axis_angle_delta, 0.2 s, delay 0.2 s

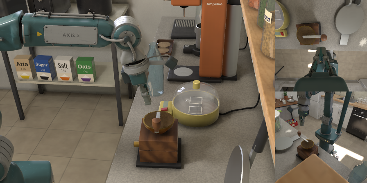R 481 55 256, 22 0 -98, -5 -100 -1, 0. Base. Camera 522 -755 783, -7 85 -52, 100 5 -5

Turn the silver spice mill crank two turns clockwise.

position: 0.9 -1.6 -0.9; rotation: -0.10 -0.98 -0.20 2.5
base: 0.0 0.0 0.0
